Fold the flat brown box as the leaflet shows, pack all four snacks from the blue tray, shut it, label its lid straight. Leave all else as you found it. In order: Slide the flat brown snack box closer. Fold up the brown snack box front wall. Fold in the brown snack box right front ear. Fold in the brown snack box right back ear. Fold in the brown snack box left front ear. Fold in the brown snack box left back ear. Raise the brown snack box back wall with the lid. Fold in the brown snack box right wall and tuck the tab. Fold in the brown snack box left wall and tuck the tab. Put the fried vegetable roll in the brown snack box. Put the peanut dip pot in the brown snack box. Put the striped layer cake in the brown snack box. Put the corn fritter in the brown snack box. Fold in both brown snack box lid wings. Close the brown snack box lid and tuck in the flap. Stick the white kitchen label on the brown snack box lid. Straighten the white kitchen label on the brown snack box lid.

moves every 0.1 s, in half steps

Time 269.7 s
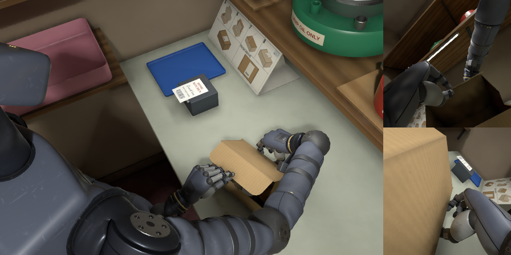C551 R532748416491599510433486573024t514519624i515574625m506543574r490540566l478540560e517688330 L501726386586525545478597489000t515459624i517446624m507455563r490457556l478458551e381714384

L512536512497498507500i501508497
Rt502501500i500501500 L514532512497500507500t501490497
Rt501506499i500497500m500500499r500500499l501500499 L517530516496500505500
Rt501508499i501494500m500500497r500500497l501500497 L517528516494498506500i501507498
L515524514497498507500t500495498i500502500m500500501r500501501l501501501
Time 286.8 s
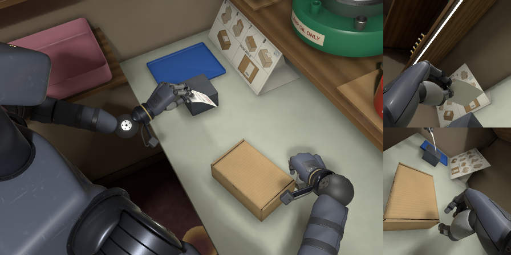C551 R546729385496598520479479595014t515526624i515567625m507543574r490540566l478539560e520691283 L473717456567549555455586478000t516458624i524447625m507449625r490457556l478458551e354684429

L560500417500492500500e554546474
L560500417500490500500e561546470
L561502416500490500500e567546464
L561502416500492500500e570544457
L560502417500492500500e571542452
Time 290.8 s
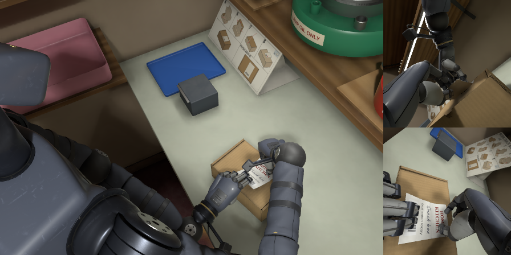C551 R529743405500600501479499598014t515525624i515566625m507543574r490540566l478539560e516697305 L512739391554548569455586476000t516458624i524447625m507449625r490457556l478458551e410705387

Ri500502501 Lt501496499i500502500m499503499
Rt500502501 Lt500501500i500499500m500499500
Ri499503501 Lt500502500i500498500m501498500
Rt500502500 Lt500503500i500497500m501497500
Lt500504500i500496500m501496500
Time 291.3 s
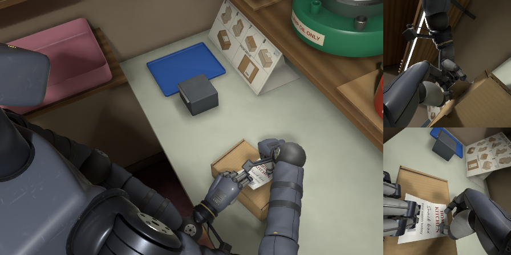C551 R529743405500600501479499598013t515526625i515566625m507543574r490540566l478539560e516697305 L512739391554547569455586476002t516462624i524444625m508446626r490457556l478458551e410705387

Lt499509500i500492500m500490500r500501504l500501501
Ri500503501 Lt499510500i500494500l501502505
Lt499509499m499494500r500502507l500501504
Ri500504500 Lt498506499l500501503
Li500499500r500499503l500500502
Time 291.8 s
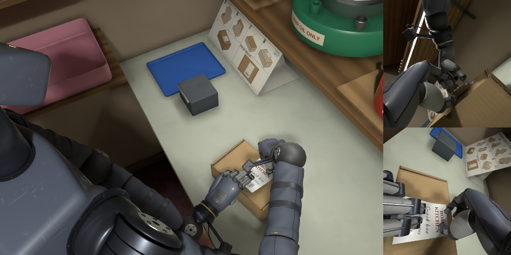C551 R529743405500600501479499598013t515527624i516566625m507543574r490540566l478539560e516697305 L512739391554547569455586476021t516473624i524437625m507437626r490459563l478460556e410705387

Ri499505500 Lr500500502
Lt497500500r500500502l501500502
Lt497499500
Rt501499500i499504501 Lt497498500r500501501l500500502
Lr500501501l500500502
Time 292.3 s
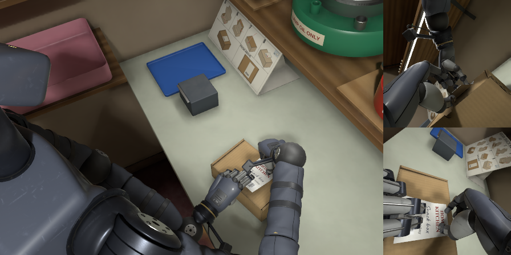C551 R529743404500600501479499598013t515527624i515567625m507543574r490540566l478539560e516697305 L512739391554547569455586476021t515473624i524437625m507437626r490459565l479461558e410705387

Lt498498500
hold
L495500499t498499501
L492502495
Ri498504501 L488502491t500499500e483510492
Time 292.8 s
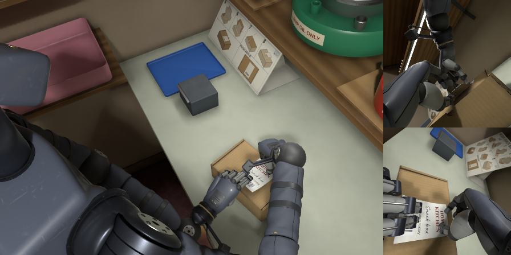C551 R529743405500600501479499598013t515527624i515567625m507543574r490540566l478539560e516697305 L511739390554548569455586476019t513471625i524437625m507437626r490460566l478461560e409706387

L487500489t502499500e478512487
Rt501499500 L485500486e480510491
Ri499505501 L485500486
Ri499505502 L481502484
L478502483
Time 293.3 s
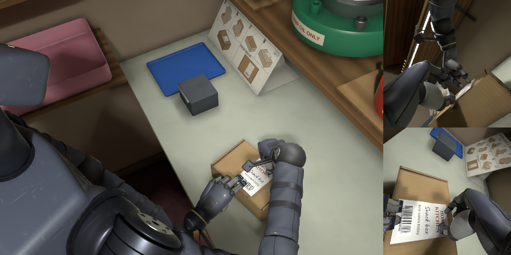C551 R529743405500600502479498598013t516526624i515566626m507543574r490540566l478539560e516697305 L506739385554548569455586476018t515470625i524437625m507437626r490460566l478461560e404708385

L486500488
Rt499500500i499506501
Ri499507500
hold
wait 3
L502502503
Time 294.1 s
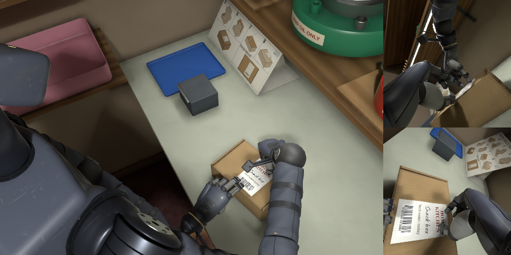C551 R529743405500600502479498598013t515526624i515567625m507543574r490540566l478539560e516697305 L504739384554547569455586476018t515470625i524437625m507437626r490460566l478461560e402709385

Ri499507501
Rt500500501
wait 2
Ri500505501 L481486481500498500500t500506500i500494500m499494500
R500510500 L462472460t500515500i500485500m499485500
R502498499500498500500 L451466455500498500500t500515500i500485500m500485500e455518480
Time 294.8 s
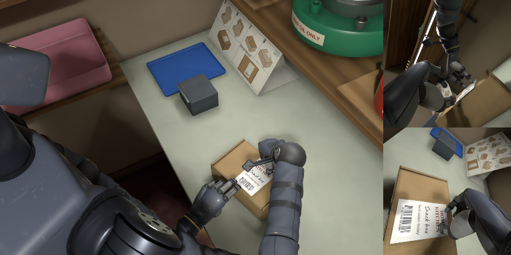C551 R529743405500600501479499598014t515527625i515569626m507543574r490540566l478539560e516697305 L500736380554547570455586476031t515476625i524430625m506430626r490460566l478461560e399710384

R498486497500496500500t500499500i500504501 L451464457e453518477
R483482484i500501501 L453460461500498500500i500497500
R465486470i500496499 L456460461
R464500468i500495499 L473476474
R478510478i500496499
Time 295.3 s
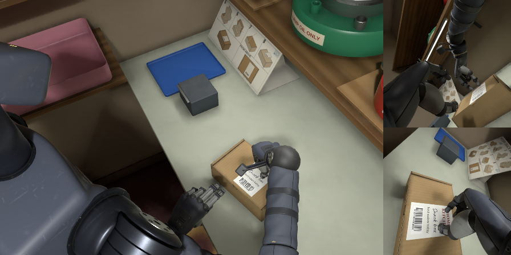C551 R524740400500600501477499597015t515526625i515570626m507543574r490540566l478539560e516697299 L489727370553548570455586475050t515486625i524421625m507420626r490460566l478461560e389713380

R490520492
R497524499 L501502502
R498516501
R499512498
Rt500501499
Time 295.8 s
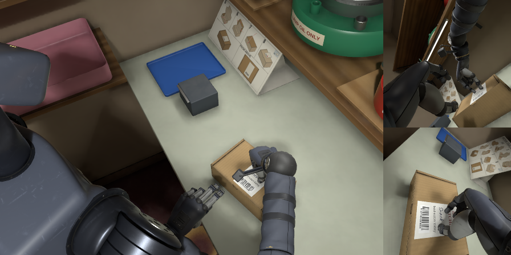C551 R522743398500600502477499597015t515525625i515568625m507543574r490540566l478539560e515698298 L489726370553547570455586475050t515486625i524421625m507420626r490460566l478461560e389713380

hold
hold
Rt500502500
R501508497t500503500i500497500r500500499l501500499 L501500502
R501496497t501507499i501493499m500501498r500500497l501500497
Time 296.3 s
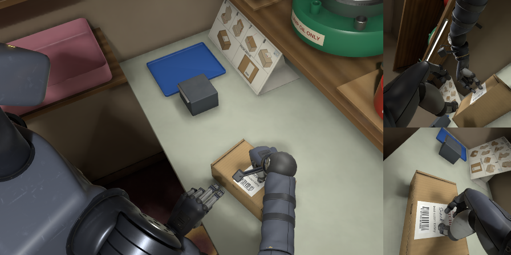C551 R522743399500600502477498597014t515526624i515567625m507543574r490540566l479539560e515698297 L489726370553548570455586475050t515486625i524421625m507420626r490460566l478461560e389713380

R497484495t500507498i501492498m500500497
R481480484t500498500i500503500m500500501r500500501l500500501
R465486470t499495501i499506501l500500502
R465498470
R476508480
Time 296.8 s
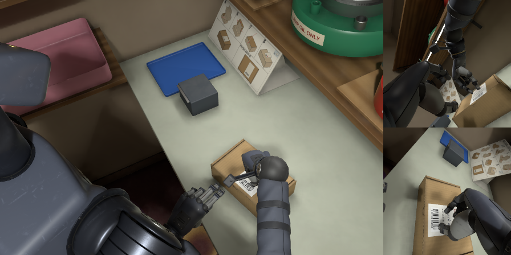C551 R515740393500600501477499597013t515527624i515567625m507543574r490540566l479539559e514698292 L489726370553548570455586475050t515486625i524421625m507420626r490460566l478461560e389713380

R489520490
R498526497
R500518500
hold
R499510498
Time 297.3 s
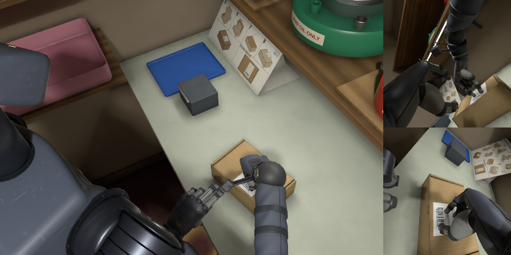C551 R515743392500600502477498597013t515526624i515566625m507543574r490540566l479539560e513699290 L489726370553548570455586475050t515486625i524421625m507420626r490460566l478461560e389713380

Ri500502500
hold
Ri500502501
R500506500t501494501i500507501
R500486500t501486501i500516501
R502464496t501484500i500519500
R518448484505500501500t500492500i500509500
R535448469511500503500t500499500i500500499e516478457
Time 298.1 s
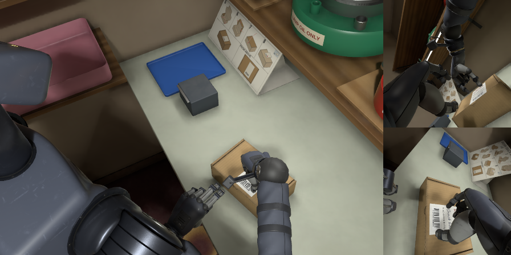C551 R517737391500600503477497597036t516512625i515583626m507543574r490540566l479539560e515697288 L489727370553548570455586475050t515486625i524421625m507420626r490460566l478461560e389713380

R547452455515500505500i500496500e514474442
R556456450518500506500
R559456448519498505500
R555458452516500504500
R532474471511500503500
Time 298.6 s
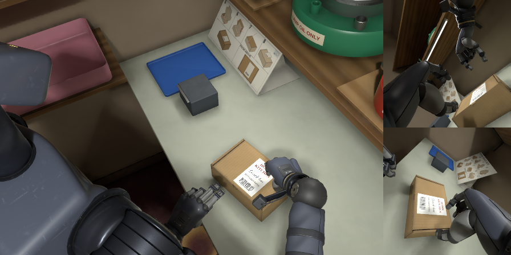C551 R530725379496598517477482596032t516514625i515580625m507543574r490540566l479539560e519688271 L489727370553548570455586475050t515486625i524421625m507420626r490460566l478461560e389713380

hold
R500502500
hold
hold
hold
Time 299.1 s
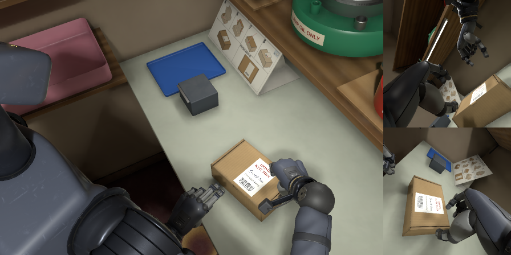C551 R532723377495598521477479595032t516514625i515579625m507543574r490540566l479539560e519687270 L489727370553548570455586475050t515486625i524421625m507420626r490460566l478461560e389713380

hold
hold
hold
hold
hold
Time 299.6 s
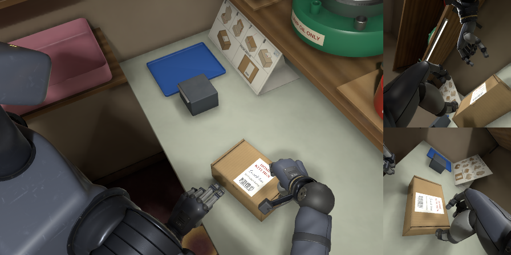C551 R532723377495598520477479595032t516514625i515579625m507543574r490540566l479539560e519687270 L489727370553548570455586475050t515486625i524421625m507420626r490460566l478461560e389713380

hold
hold
hold
hold
hold
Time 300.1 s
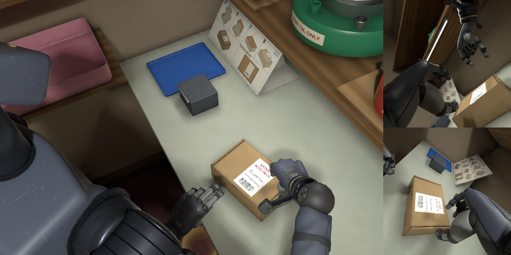C551 R532723377495598520477479595032t516514625i515579625m507543574r490540566l479539560e519687270 L489727370553548570455586475050t515486625i524421625m507420626r490460566l478461560e389713380

done
